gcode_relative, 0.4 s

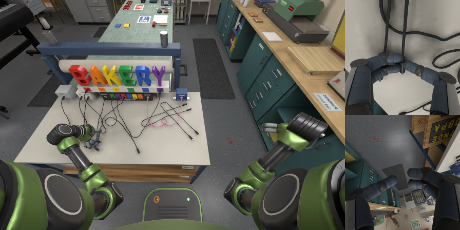R 423 -486 162, 49 11 -86, 11 98 19, 18, tips 0 -18 130, 12 17 130, -12 17 130. L 427 457 2, -2 -6 -100, 95 -31 0, 4, tips 0 11 128, 12 -9 131, -12 -10 131. Base. Head 0 55. Camera 105 0 747, 57 0 -82, 0 -100 0

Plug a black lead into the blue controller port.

T1 G91 G1 X0.0 Y0.0 Z0.0 A0.0 B0.0 C0.0 S18.0
T2 G91 G1 X0.0 Y0.0 Z0.0 A0.0 B0.0 C0.0 S0.0
T2 M100 (index) 0.0 -1.1 0.8
